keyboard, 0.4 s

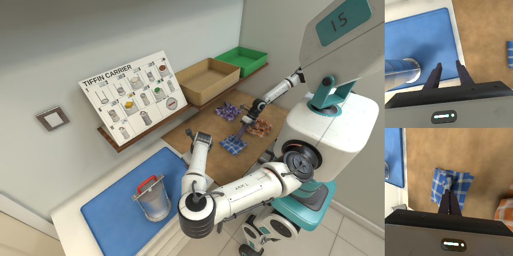R 252 863 795, -47 84 -29, 61 54 57, 3. L -45 744 526, -23 94 26, 75 0 66, 46. Base. Camera 900, -3 69 73, 100 5 0

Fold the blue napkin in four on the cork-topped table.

R> d1 s1
